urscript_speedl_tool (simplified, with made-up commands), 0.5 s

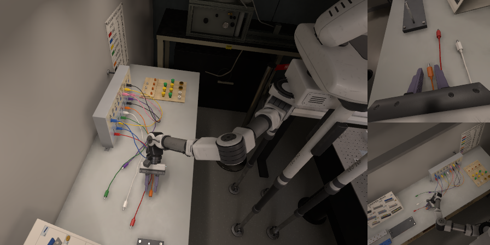R -67 922 426, -4 70 -71, -100 0 6, 29. Base. Camera 1760, 6 74 67, 100 -9 0

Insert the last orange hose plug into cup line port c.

speedl(in_tool([-0.027, 0.001, 0.025, 0.00, 0.00, 0.00]), a=5)
rq_move(189)
set_base([0.000, 0.000, 0.000])
